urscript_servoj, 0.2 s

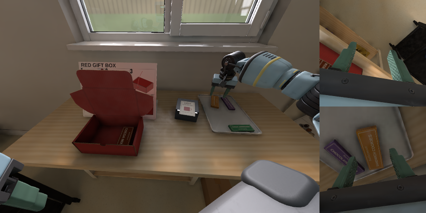R joints 129 67 -91 71 -98 87 -130, 574 -585 88, 12 -14 -98, 72 69 -1, 62. L joints 151 46 -86 132 -62 94 -93, 349 169 201, 0 0 -100, 0 100 0, 60. Torso joints 287. Base. Head -25 39. Camera 228 -36 438, 70 -33 -63, -42 -91 0
servoj([2.2550, 1.1735, -1.5914, 1.2431, -1.7080, 1.5162, -2.2696]) # right
rq_move(112) # right
servoj([2.6267, 0.8115, -1.5096, 2.3092, -1.0775, 1.6423, -1.6155]) # left
rq_move(115) # left
set_torso([0.287])
set_base([0.000, 0.000, 0.0000])
set_head([-0.4369, 0.6823])

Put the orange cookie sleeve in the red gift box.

servoj([2.2380, 1.1635, -1.5888, 1.1821, -1.7179, 1.4841, -2.3106]) # right
